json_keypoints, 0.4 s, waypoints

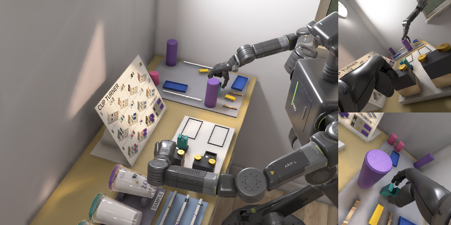R 271 -493 877, 0 0 -100, 89 -45 0, 38, tips 15 20 124, 24 73 125, 6 73 126, -10 41 66, -21 39 59. L 536 36 917, -16 -52 -84, 18 82 -54, 0, tips 21 -44 80, 17 -51 125, 6 -43 75, -10 -40 67, -22 -39 60. Base. Camera 669 1136 2029, -8 -77 -63, -100 6 6
{"right": {"points": [270.9, -493.0, 996.8, 245.0, -479.8, 876.7, 297.0, -506.1, 876.8], "thumb": [15.2, 20.0, 124.4], "index": [23.7, 73.3, 125.5], "middle": [5.8, 73.2, 125.5], "ring": [-9.5, 40.6, 66.1], "little": [-21.0, 38.9, 59.5]}, "left": {"points": [554.5, 99.1, 1017.6, 537.6, 44.5, 911.6, 534.0, 28.2, 922.5], "thumb": [21.0, -44.2, 80.4], "index": [16.7, -50.6, 125.3], "middle": [5.9, -43.4, 74.6], "ring": [-9.7, -40.3, 66.5], "little": [-22.4, -38.7, 60.1]}, "base": [0.0, 0.0, 0.000]}

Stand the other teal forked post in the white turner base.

{"right": {"points": [271.2, -493.2, 978.6, 245.4, -480.1, 858.5, 297.2, -506.3, 858.6], "thumb": [15.0, 19.4, 124.4], "index": [24.4, 73.6, 125.5], "middle": [5.5, 72.8, 125.6], "ring": [-9.6, 40.6, 66.2], "little": [-21.3, 39.4, 59.1]}, "left": {"points": [552.7, 95.5, 1004.4, 535.1, 42.7, 897.6, 531.6, 26.1, 908.2], "thumb": [21.1, -44.4, 79.9], "index": [15.8, -53.8, 125.2], "middle": [6.2, -43.4, 75.4], "ring": [-9.6, -40.1, 67.1], "little": [-22.8, -38.6, 60.8]}, "base": [0.0, 0.1, 0.000]}
